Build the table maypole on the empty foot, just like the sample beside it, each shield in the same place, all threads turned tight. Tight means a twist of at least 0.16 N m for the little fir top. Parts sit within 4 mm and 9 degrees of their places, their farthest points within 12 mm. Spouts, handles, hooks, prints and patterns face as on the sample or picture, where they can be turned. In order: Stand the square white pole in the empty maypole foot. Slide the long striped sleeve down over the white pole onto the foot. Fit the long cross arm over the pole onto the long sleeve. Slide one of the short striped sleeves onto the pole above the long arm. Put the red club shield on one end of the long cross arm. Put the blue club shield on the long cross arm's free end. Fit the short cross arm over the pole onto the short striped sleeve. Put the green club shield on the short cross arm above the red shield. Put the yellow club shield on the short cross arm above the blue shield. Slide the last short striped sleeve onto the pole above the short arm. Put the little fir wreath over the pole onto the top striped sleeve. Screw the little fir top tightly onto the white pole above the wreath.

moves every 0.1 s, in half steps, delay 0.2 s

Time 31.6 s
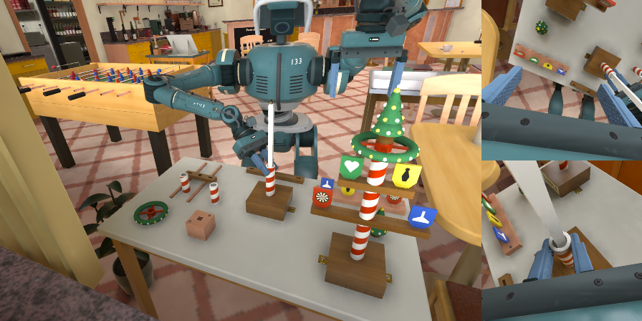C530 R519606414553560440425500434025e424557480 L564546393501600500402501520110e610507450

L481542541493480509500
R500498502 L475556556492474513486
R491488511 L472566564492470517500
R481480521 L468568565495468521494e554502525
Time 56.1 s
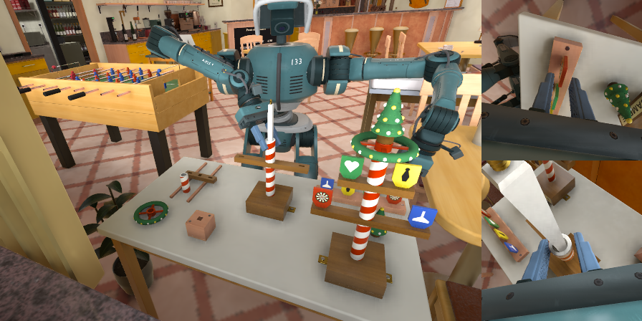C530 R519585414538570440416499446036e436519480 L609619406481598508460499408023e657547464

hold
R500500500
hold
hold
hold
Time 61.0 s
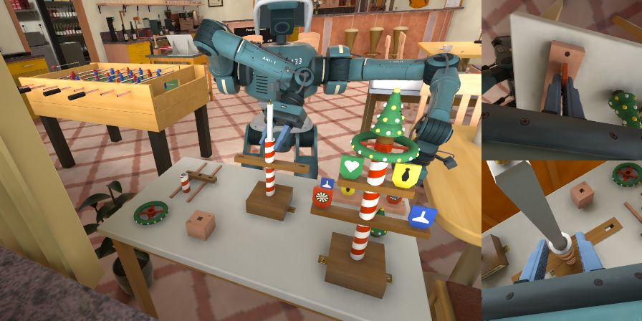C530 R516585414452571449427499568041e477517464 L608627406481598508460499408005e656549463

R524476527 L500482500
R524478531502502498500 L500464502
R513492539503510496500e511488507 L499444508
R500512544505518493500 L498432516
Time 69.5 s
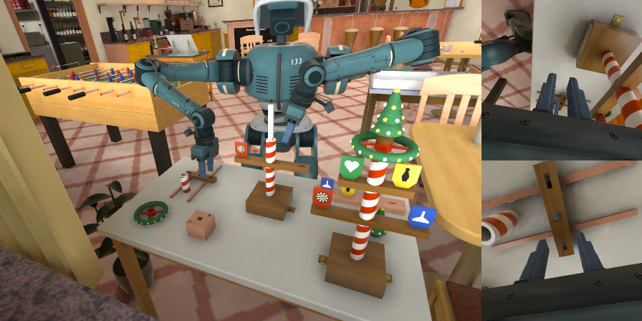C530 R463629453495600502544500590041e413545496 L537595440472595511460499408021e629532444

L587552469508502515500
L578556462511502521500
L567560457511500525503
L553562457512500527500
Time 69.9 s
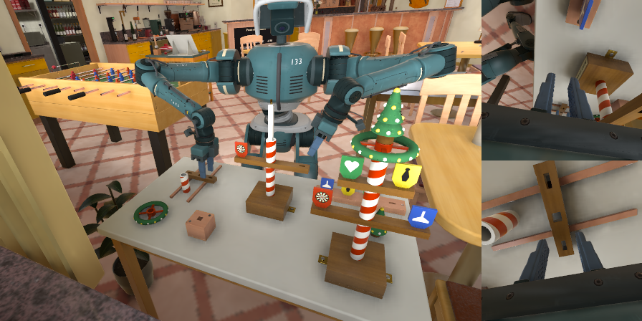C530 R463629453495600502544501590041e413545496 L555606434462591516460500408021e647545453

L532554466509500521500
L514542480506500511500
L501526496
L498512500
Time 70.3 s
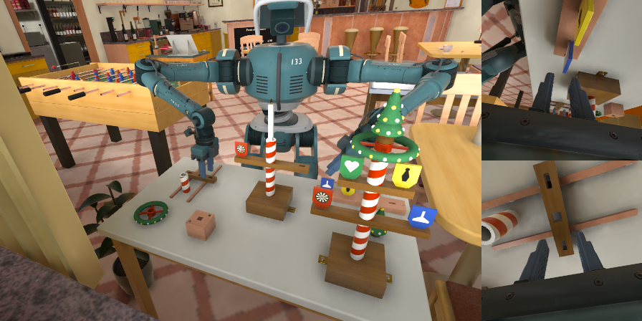C530 R463629453495600502544500590041e413545496 L565617426447581523460500408024e652554457

hold
hold
L494514501
L488528504e493506489
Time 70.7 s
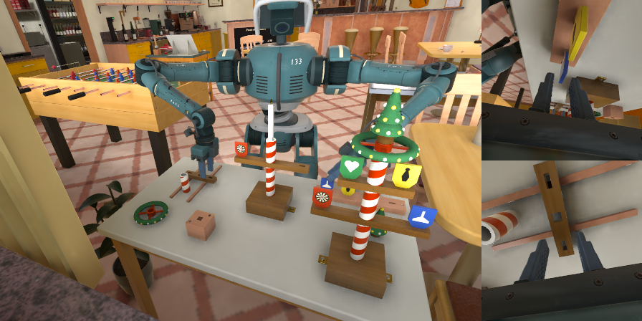C530 R463629453495600502544501590041e413545496 L565620426446581524460500408024e652554457

L489536506e488506487
L490532503e491504489
L494520503
hold
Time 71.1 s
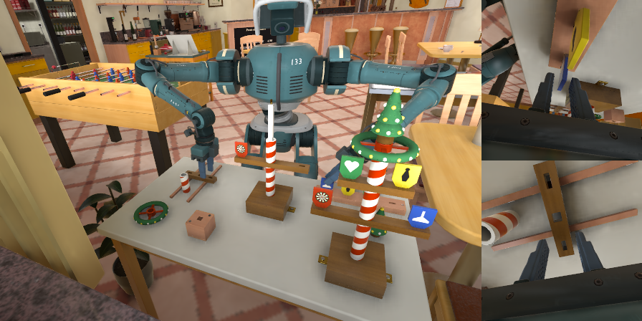C530 R463629453495600502544500590041e413545496 L563625427447581524460500408024e649556454

hold
L500500500500500502476
hold
L500500500500500500500
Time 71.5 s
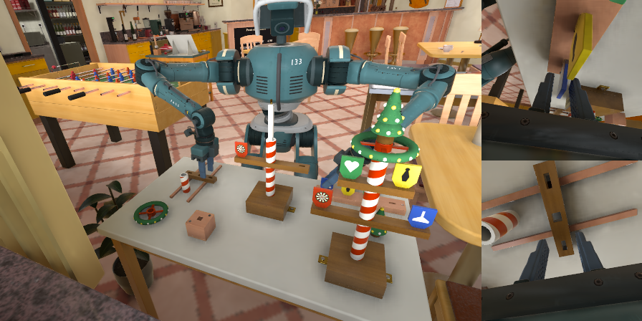C530 R463629453495600502544500590041e413545496 L562627427446581524460500408019e649556454

hold
hold
hold
hold
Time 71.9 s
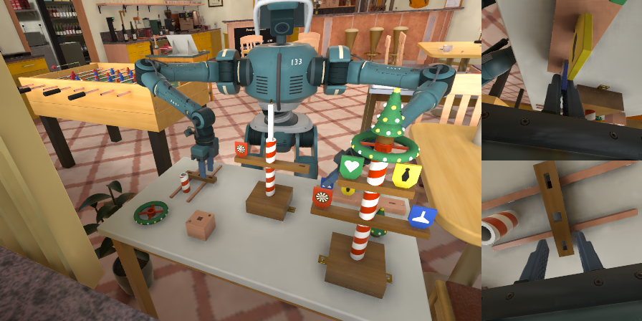C530 R463629453495600502544501590041e413545496 L562627427446581524460500408005e649556454

hold
L500484500
L498464498
L493442495
L485430490
L470418484
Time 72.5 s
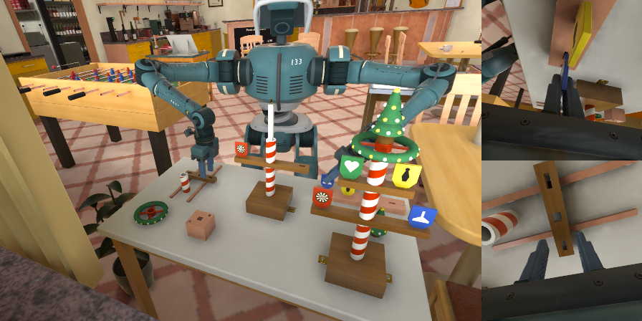C530 R463629453495600502544500590041e413545496 L561620426446581524460500408005e650554455

L455410478
L444408475e462462469
L438410474e453458466
L435416464e445462463
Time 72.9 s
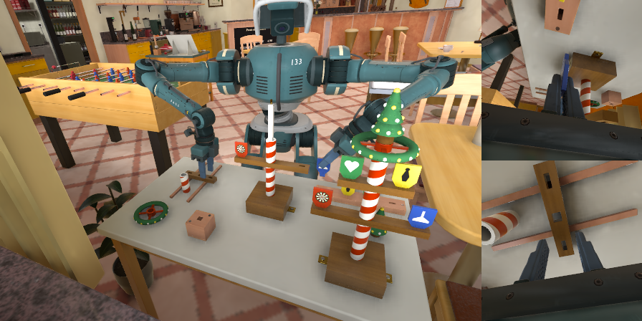C530 R463629453495600502544501590041e413545496 L553602422447581524460500409005e645547451

L435426452e434468460
L443442447e435474464
L451460452
L470484468
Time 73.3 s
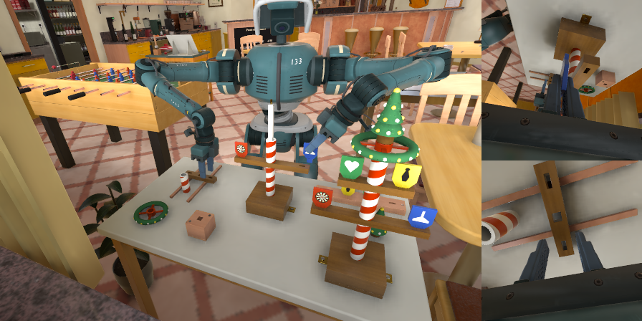C530 R463629453495600502544501590041e413545496 L540587413447581524459501409005e632540443

L486504482
L495510493
hold
hold
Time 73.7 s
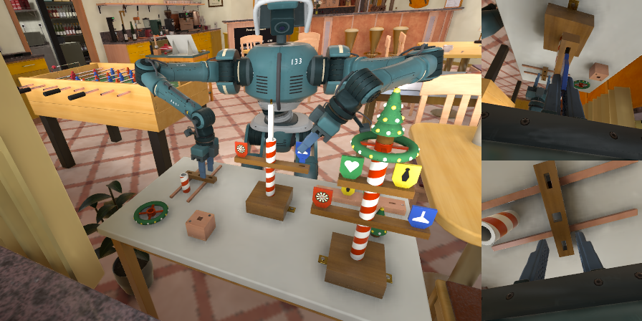C530 R463629453495600502544501590041e414545496 L536585409447581524460500409005e626540440

hold
L502506500
L502512502500498502500
L502516502
L502514500500500502500
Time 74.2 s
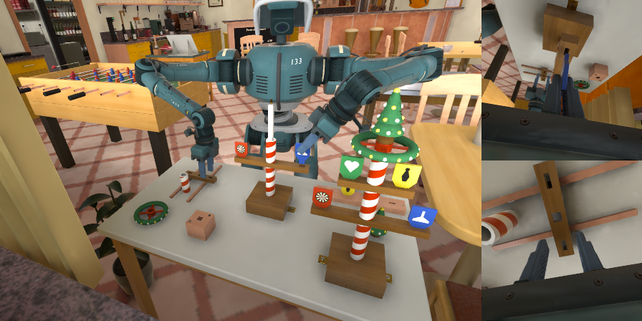C530 R463629453495600502544500590041e413545496 L536586409447581524460500408005e627541440

L502514498503502506500
L504514498503500510500
L504514499504500512500
L502514500503500510500
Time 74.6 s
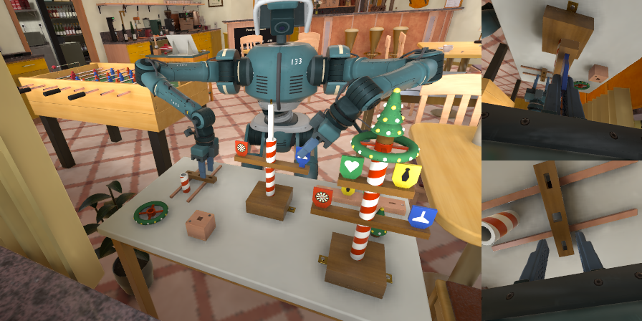C530 R463629453495600502544501590041e413545496 L536589408444579525460500408005e628544440

L500512500
L500506500
hold
hold
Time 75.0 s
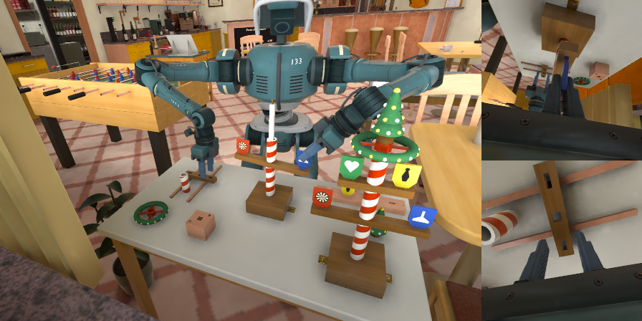C530 R463629453495600502544501590041e413545496 L537591408440575526460500408005e629546440

hold
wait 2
L500502500
L500508500503500506500
L502516500505500509500
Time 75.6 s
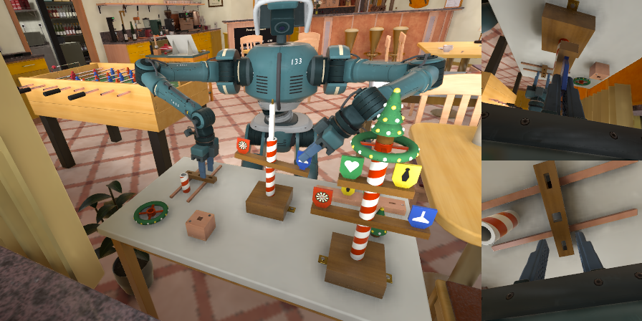C530 R463629453495600502544501590041e413545496 L537591408440575526460500408005e629546440

L502518498506500511500
L502516498503500510500
L500508500500500502500
L496500502497500494500
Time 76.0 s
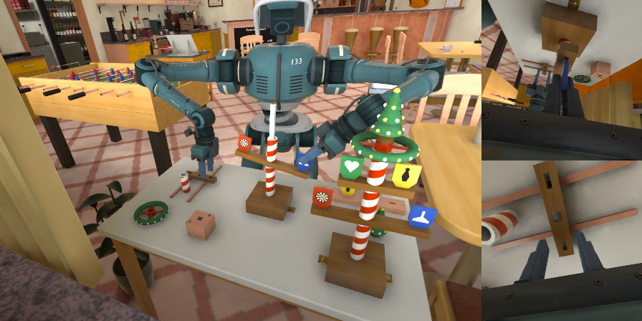C530 R463629453495600502544501590041e413545496 L537594408435571528460500408005e631550441

L494492503494500485500
L492486503493500479500
L492484503493500481500
L494488503494500487500
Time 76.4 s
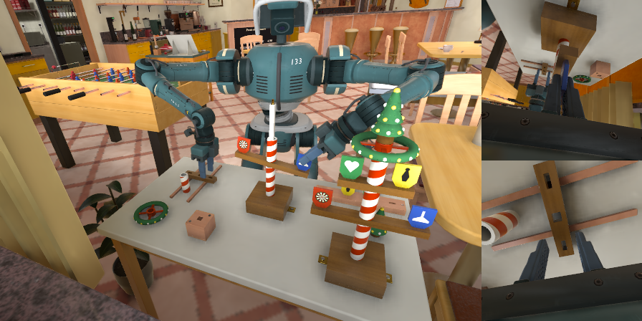C530 R463629453495600502544501590041e413545496 L537593408439575526460500408005e629546440

hold
L500496500
L500498500
hold
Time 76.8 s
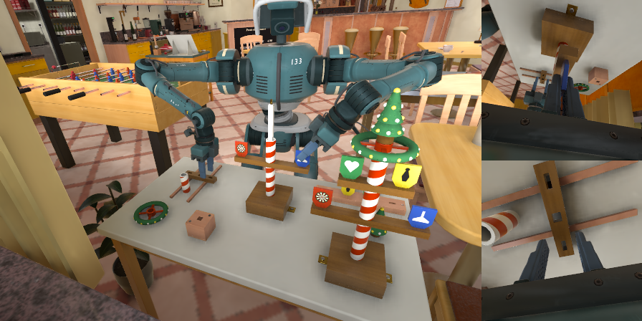C530 R463629453495600502544500590041e413545496 L536591409446581524460500408005e627543440

R500502500 L500500500500500500513
R500514500 L500500500
R500526502
R500532502
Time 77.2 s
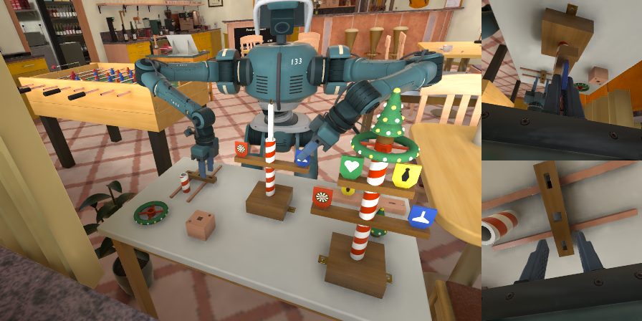C530 R463630453495600502544501590041e414546496 L536591409446581524460500408014e627543440

R498528500
R498518500
hold
hold
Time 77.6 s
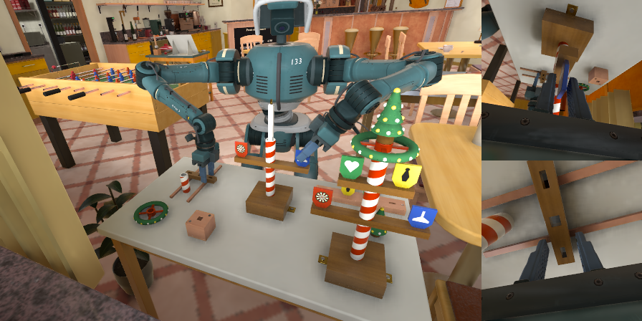C530 R463636453495600502544500590041e414548494 L536591409446581524460500408018e627543440

R500500500500500500479
hold
hold
hold
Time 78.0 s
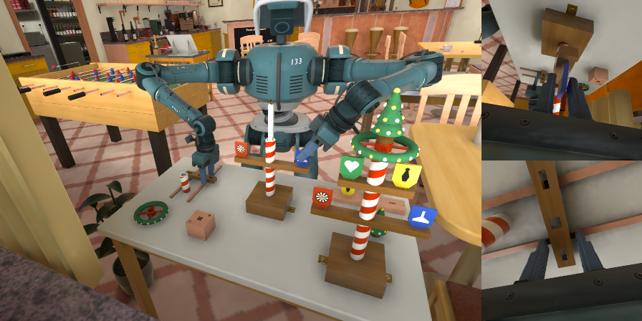C530 R463636453495600502544500590034e414548494 L536591409446581524460500408018e627543440

hold
hold
R500500500502500500493
R500500500502500500504
R500500500500500500500
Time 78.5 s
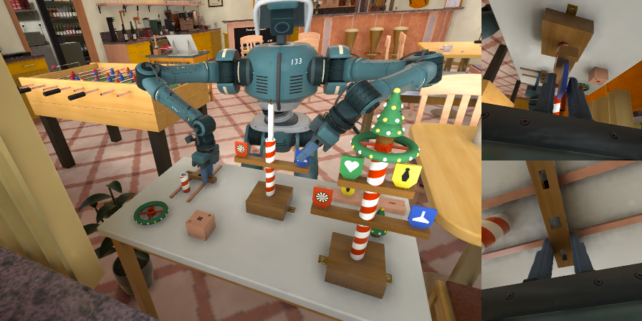C530 R463636453495600503544500590025e414548494 L536591409446581524460500408018e627543440

hold
hold
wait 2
R500482500 L506484497e502488504
R502464500 L511470494e503478506
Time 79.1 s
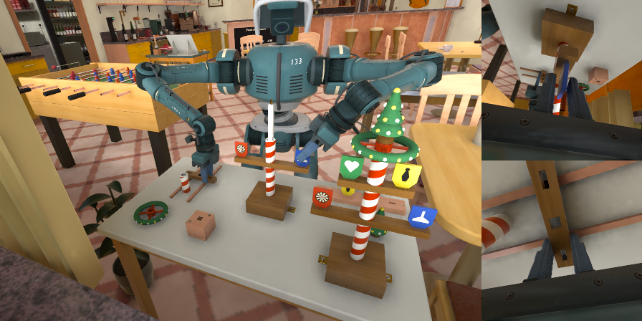C530 R463636453495600503544500590025e414548494 L536591409446581524460500408018e627543440

R506450497 L519460493e509482509
R511442491 L528464494
R527432478 L540480495500500498500
R542424466e524460469 L550502499497500494500
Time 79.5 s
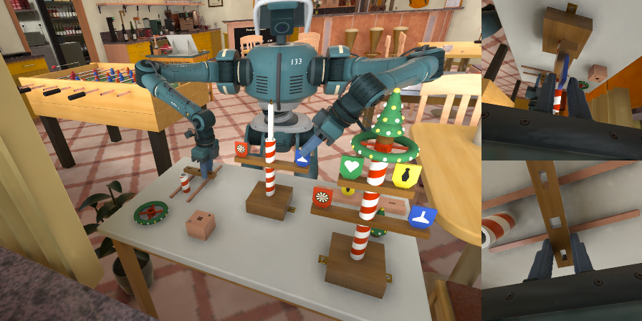C530 R464628453495600502544500590025e414544496 L539585408446581524460500408018e629540441

R553420461e533456459 L566532510494500485500
R557416460e537458459 L577554516489500475503
R558412466500498500500e538456465 L587566517488500469500
R557408474e541452471 L591566516488500467500
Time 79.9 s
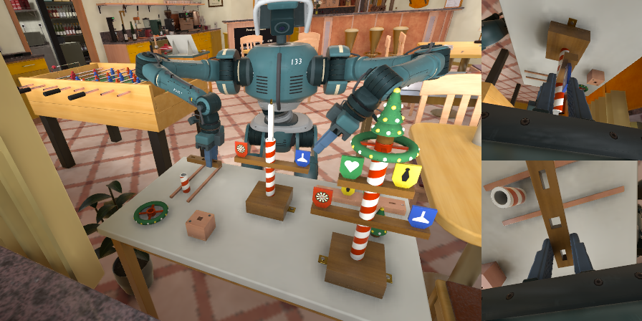C530 R473612446495600503544500590025e420536488 L551587408452585521460500408018e637540446

R556406483e539452477 L593566514488500469500
R555406487e540454481 L594562512488500471500
R553404489e542454482 L596560508488500471500
R553404491500498500500e544454484 L596560508488500471503
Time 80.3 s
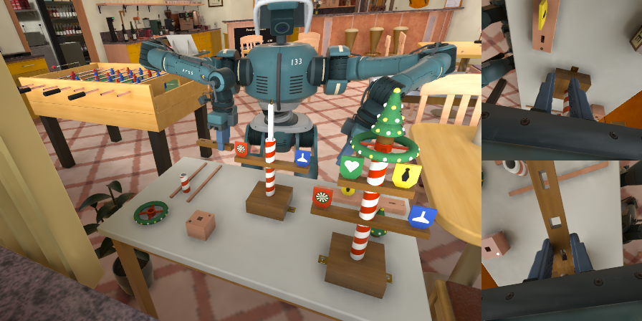C530 R485592441495600502543500590025e429526483 L570601411472595512460500408021e645541452

R553404491e547454486 L588558507489500475500
R555406489e551458485 L573554505491500479500
R558406482e558458484 L549544502494500485500
R559412474e566462481 L522532501
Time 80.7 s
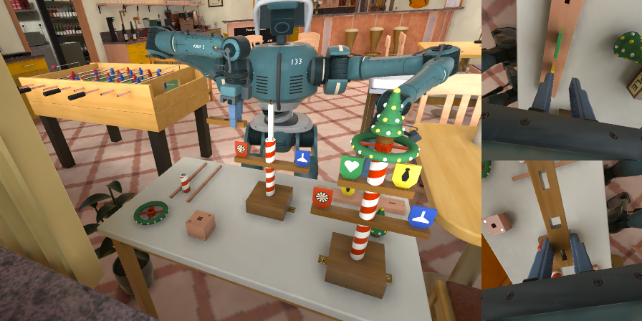C530 R496571439495600502542500591025e439516480 L589614413490599503461499408024e652543458

R562420462500498500500e576468476 L506518501
R564428451e587476473
R564446435500498500500e595488470
R561464426
